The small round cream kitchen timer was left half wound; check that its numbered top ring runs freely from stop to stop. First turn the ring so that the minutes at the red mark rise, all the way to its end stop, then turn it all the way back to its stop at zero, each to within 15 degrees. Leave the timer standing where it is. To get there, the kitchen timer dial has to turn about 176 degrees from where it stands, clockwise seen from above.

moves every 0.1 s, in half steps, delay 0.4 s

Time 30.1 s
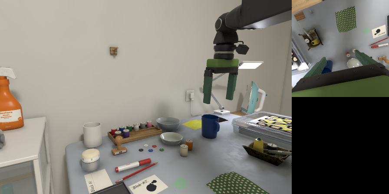C509 R571533395500600508410503457110e575466365

hold
R494500500500496500500
R486500500502492502500
R476498501504484502500
R470498503506478502500
R464498505508468500500
R458496507510462498500
R452496505512456498500
R448496505514454498500
R448494505514454498500
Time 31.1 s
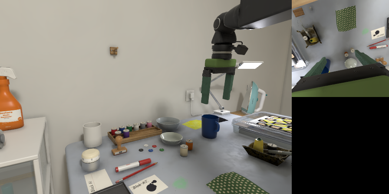C509 R567533395498600510413503450110e573466365

R446494505514454498500
R448494503514454496500
R446494501514454496500
R446494501514454496500
R446492501514454496500
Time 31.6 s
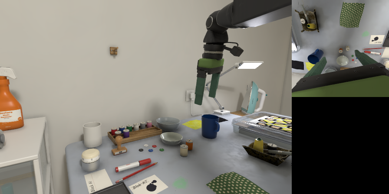C509 R558532397496598517433510427110e567466361

R446492501514454494500
R446492499514456494500
R448490499516456494500
R446490497516456494500
R448490497516456494500
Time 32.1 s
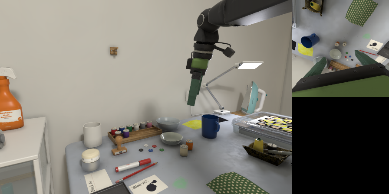C509 R545531398492596526465521409110e558466356

R446490495516456492500
R446490495516456492500
R446488493518456492500
R446488493518456492500
R446488493518456492500
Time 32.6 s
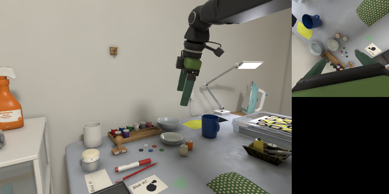C509 R534529397487593533497533406110e551466352

R446488491518456490500
R446488491518458490500
R446486489518458490500
R446486489520458490500
R446486487520458490500
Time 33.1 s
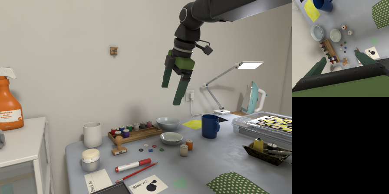C509 R523526396482590540530543415110e544466347

R448484487520458490500
R446484485520458490500
R448484485520460490500
R446484485522460488500
R448484483522460488500
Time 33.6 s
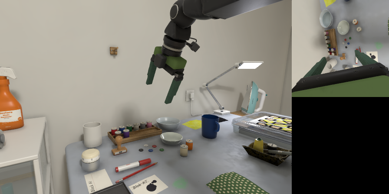C509 R512524394477586545555550433110e539466342

R448484483522460488500
R448482481522462488500
R448482479524462487500
R448482479524462487500
R447482477524462487500
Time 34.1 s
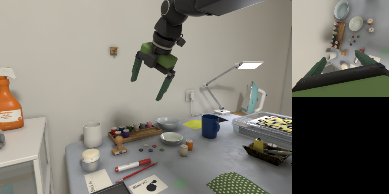C509 R500520391469581550578552464110e533466336

R448482479524462487500
R449480477526462487500
R449480475526464485500
R451480473526464485500
R449480473526464485500
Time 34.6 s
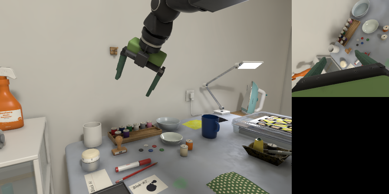C509 R490517387463576553588547493110e529466331

R449480473526464487500
R451478473528466487500
R451478471528466487500
R453478469528466485500
R453478469528466485500
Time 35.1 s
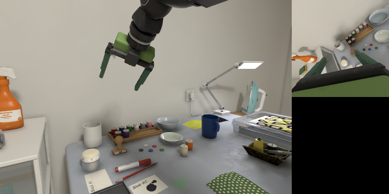C509 R479513382456570556590536525110e524466325

R453478469530468485500
R455478471528470487500
R461480473524474489500
R469484477520480492500
R478488482516484494500
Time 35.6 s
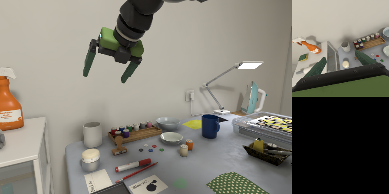C509 R468508375448563558582516555110e519466317

R484492488510490496500
hold
hold
hold
hold
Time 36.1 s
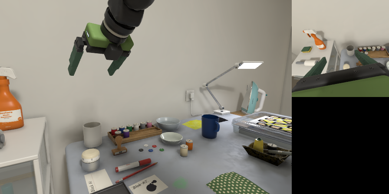C509 R461505370443558559572500569110e516466313

R500504500
R500514500e502514500
R500528500e502528500
R500544500e500542500
R500558500e498552502
R500570500e496556504
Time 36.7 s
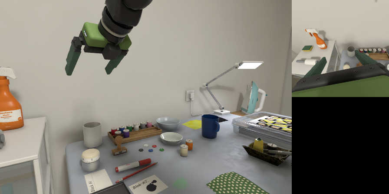C509 R460505370443557558571499570110e516466313

R500568500e498558504
R500566500e498556502
R500564500e500556502
R500562498e500556500
R500562500e500556500
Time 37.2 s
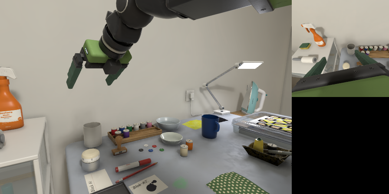C509 R460517370443559558571499570110e516477314

R500562500e500556500
R500562500e498556502
R500562500e500556500
R498558498e500556500
R498550500e504556496
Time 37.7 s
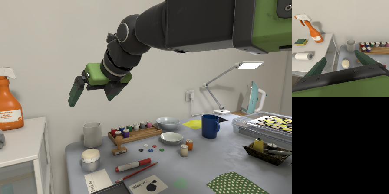C509 R460529370443559558571499570110e516490314

R500536500e504542496
R500518500
hold
hold
R494512506496500494460
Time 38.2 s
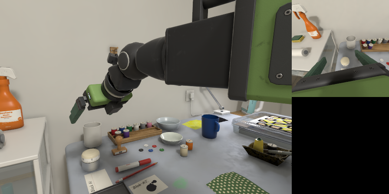C509 R460541370443558558571499570110e516502313

R488528512490500488460
R482550520482500480462
R479562526473500475500
R479568526469500471500
R479568526469500471500
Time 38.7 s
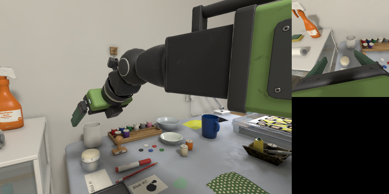C509 R460542370443559558571499570096e516503313

R480564522469500469500
R484560520469500469500
R486554518469502469500
R490546516467502469500
R490540514467502469500
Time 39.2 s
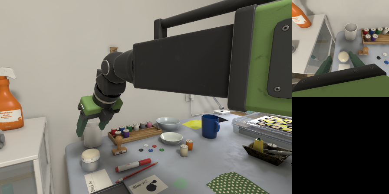C509 R455555376456578545571500570066e504502326

R492534512467500469500
R494530512469500469500
R496524510469500471500
R496516508473500473500
R498508506475500477500
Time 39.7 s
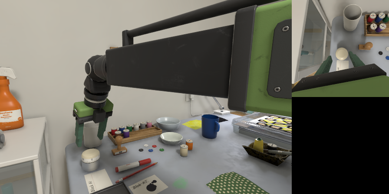C509 R453566380478595523571500570066e485503347

R498504504482500482500
R498502504486500486500
hold
hold
hold
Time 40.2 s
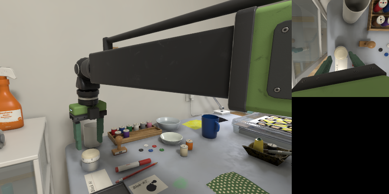C509 R452570381496600504571500570066e472503361

hold
R500504500
R500518500e500518500
R500532500e500532500
R500542500e500542502
R500538500e500538502
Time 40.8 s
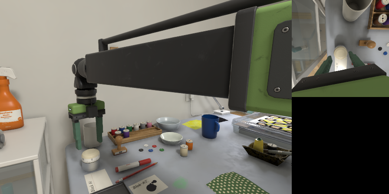C509 R452570382500600500571500570066e469503364

hold
hold
hold
R500498500500500500495
R500498502
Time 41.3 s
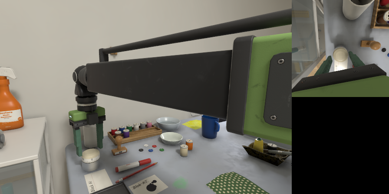C509 R452577382500600500571500570066e469510364

R500500502500502500500
R500500502500502500495
R500500500
R500500500500502500495
hold
R500500500500500500495
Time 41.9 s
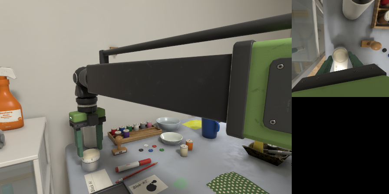C509 R452577382500600500572500570056e469510364

hold
R500502500500500498495
hold
R498502500500500498495
hold
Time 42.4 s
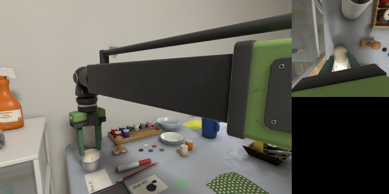C509 R452576382499600500572500569048e470510364

R498502500500500500495
hold
R500502500500512500500
R500502500498526500500
R500502500498550500505
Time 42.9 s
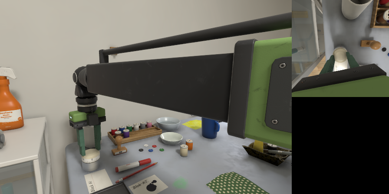C509 R452576382500600500572500569045e469510364

R500502500498572500500
R500502500500596498500
R498502500500616498505
R498502500500630500500
R500502500500636500500
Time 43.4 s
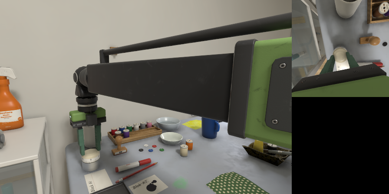C509 R452576382499600500583500555044e469510364

R500502500500638500500
R500502500500638500505
R498502500500638500500
R498502500500636500500
R498502500498636500505
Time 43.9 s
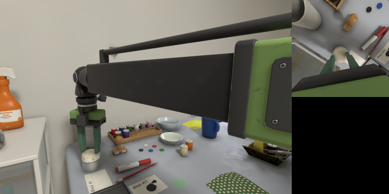C509 R452576382500600500593500463043e469510364

R500502502498638500500
R500502502500638500500
R500502500500636498500
R500502500500620498500
R500502500500596498500
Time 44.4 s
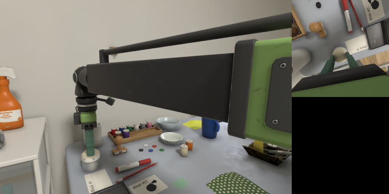C509 R452576382500600500529500404043e469510364

R500502500500562500500
R500502500500532500500
hold
hold
hold
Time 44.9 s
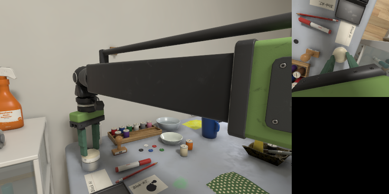C509 R452576382500600500446500416043e469510364

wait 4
R500502500498478498500
R500502500498452498500
R500502500498416498500
R500502500500390500505
R500502500500372500500
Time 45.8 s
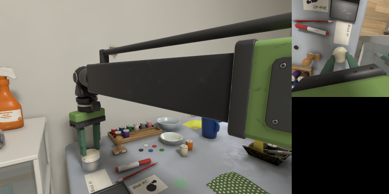C509 R452576382499600501439500421043e470510364

R500502500500366500500
R500502500500364498500
R500502500500362498500
R500504500500362498500
R500504500498362498500
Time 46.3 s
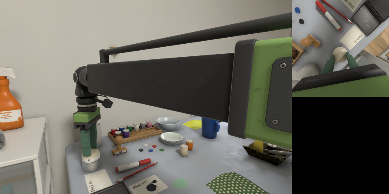C509 R452576382499600501502501400043e470510364

R500502500498362498500
R500502500498362498500
R500502500498362500500
R500504500498362500500
R500504500500362498500
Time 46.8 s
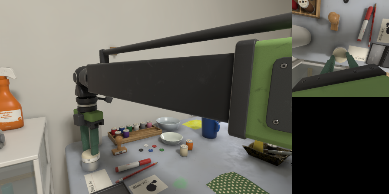C509 R452576382500600501585501448042e469510364

R500504500500362498500
R500504500500362498500
R500502500500362498500
R500502500500362498500
R500502500500362498500
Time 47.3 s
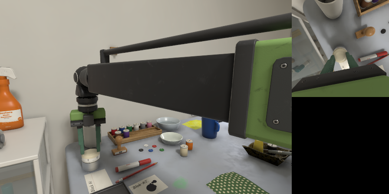C509 R452576382499600501585500552042e470510364

R500504500500362498500
R500504500500362498500
R500504500500362498500
R500504500500362498500
R500504500500362498500
